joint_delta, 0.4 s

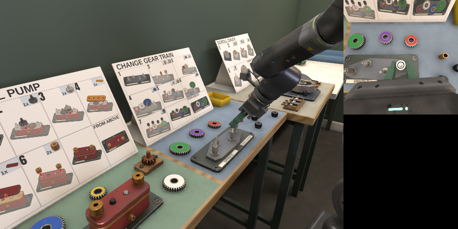R joints 20 19 105 37 33 117, 485 -132 64, 55 15 -82, 26 -97 0, 25. Torso joints 377. Camera 57 524 442, 69 -59 -42, -65 -76 -1

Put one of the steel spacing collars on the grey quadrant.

R503522506530480462475
